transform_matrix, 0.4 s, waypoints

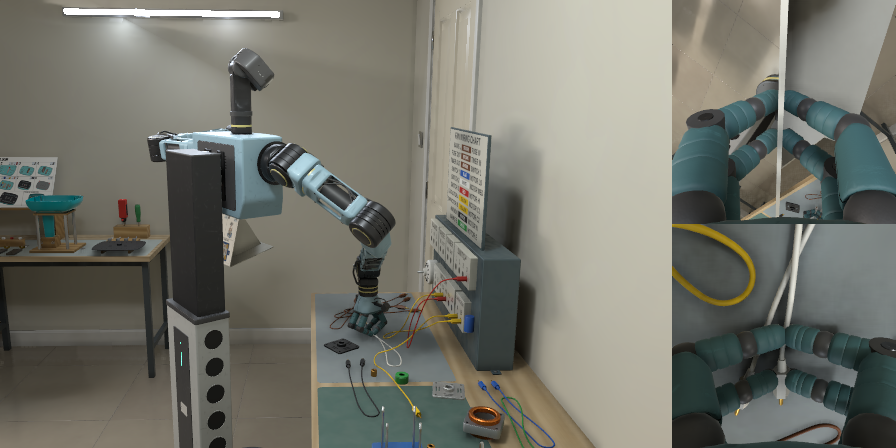R 328 -267 -4, 0 -4 -100, -100 -2 0, 0, tips 19 -6 111, 19 7 111, -19 8 108, -19 -12 108. L 247 519 360, -25 0 -97, 97 0 -25, 0, tips 18 4 129, 19 -9 129, -19 -9 130, -19 3 129. Base. Camera -796 -1581 713, 59 78 -21, 80 -60 1
right matrix: 0.018 -1.000 0.001 0.328 -0.999 -0.018 -0.040 -0.267 0.040 0.000 -0.999 -0.004; gripper: 0.000; thumb: 0.019 -0.006 0.111; index: 0.019 0.007 0.111; middle: -0.019 0.008 0.108; ring: -0.019 -0.012 0.108
left matrix: 0.004 0.968 -0.252 0.247 1.000 -0.005 -0.003 0.519 -0.004 -0.252 -0.968 0.360; gripper: 0.000; thumb: 0.018 0.004 0.129; index: 0.019 -0.009 0.129; middle: -0.019 -0.009 0.130; ring: -0.019 0.003 0.129
base: 0.000 0.000 0.000

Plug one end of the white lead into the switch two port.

right matrix: 0.018 -1.000 -0.007 0.328 -0.999 -0.018 -0.037 -0.267 0.037 0.007 -0.999 0.040; thumb: 0.019 -0.001 0.106; index: 0.019 0.000 0.105; middle: -0.019 0.006 0.106; ring: -0.019 -0.009 0.106
left matrix: 0.004 0.968 -0.249 0.247 1.000 -0.005 -0.002 0.519 -0.003 -0.249 -0.968 0.361; thumb: 0.019 -0.014 0.118; index: 0.018 0.024 0.105; middle: -0.018 0.029 0.097; ring: -0.018 -0.031 0.101
base: 0.001 0.001 0.000
